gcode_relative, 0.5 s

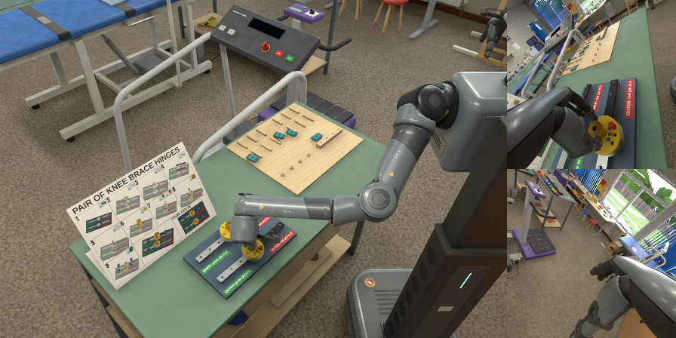R 472 -153 476, 0 -1 -100, 94 -34 0, 96, tips 17 -13 122, 29 106 123, 6 107 125, -18 107 121. L -68 674 86, 0 0 -100, -100 6 0, 14, tips 15 -24 123, 25 -65 124, 6 -45 64, -14 -42 57. Base. Camera -823 680 1142, 72 -1 -70, -1 -100 0

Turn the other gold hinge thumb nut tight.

T2 G91 G1 X-2.1 Y0.8 Z1.1 A-0.1 B0.2 C36.5 S19.3
T2 M100 (thumb) -0.1 3.5 0.1
T2 M100 (index) 0.3 -4.3 0.2
T2 M100 (middle) 0.0 0.5 1.0
